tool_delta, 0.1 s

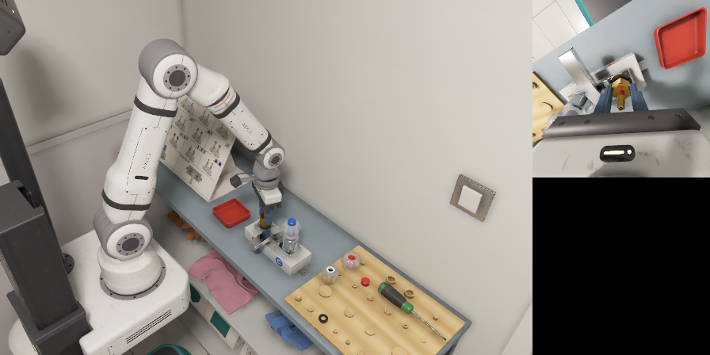R 18 928 1000, -1 100 0, -35 0 94, 31. Base. Camera 1873, 1 62 79, 100 -2 0

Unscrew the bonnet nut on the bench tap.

R500500500500500500512 B500500500
